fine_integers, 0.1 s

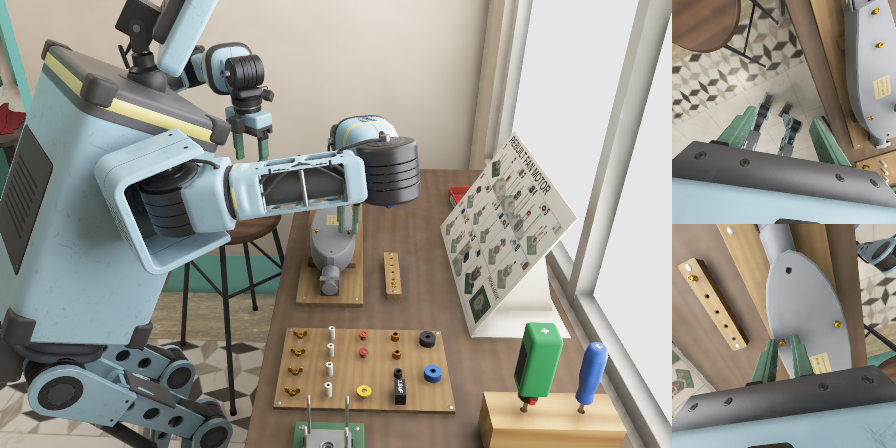R 475 -154 81, -2 -1 -100, -71 70 0, 20. L 371 99 185, 0 0 -100, 24 -97 0, 75. Base. Camera -176 -1043 716, 50 71 -49, 82 -57 0
47483,-15401,8081,11997,-28828,70,1967,37129,9891,18529,-31161,-3732,-34,7500,0,0,0

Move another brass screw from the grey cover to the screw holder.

47553,-15471,7881,12016,-28840,69,1967,37128,9896,18561,-31165,-3735,-39,7500,12,14,-2
